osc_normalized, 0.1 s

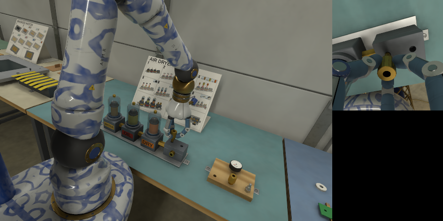R 383 -103 101, 1 1 -100, -71 -71 -2, 15, tips 0 -16 146, 13 8 146, -14 8 146. Base. Camera -152 -301 510, 80 36 -48, 47 -87 13

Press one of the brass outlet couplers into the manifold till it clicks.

[-0.004, 0.004, -0.005, 0.000, 0.000, 0.000, 0.99, 0.000, 0.000, 0.000, 0.005, -0.013, 0.005, 0.000, 0.000, 0.000, 0.000, 0.000, 0.000]
